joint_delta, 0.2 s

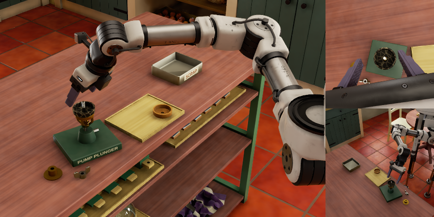R joints 70 105 -84 101 -99 74 53, 822 -187 178, 49 -16 -86, -31 -95 0, 77. Torso joints 566. Camera 337 789 851, 22 -80 -56, -96 -27 1

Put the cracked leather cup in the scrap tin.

R509491490506486490503500
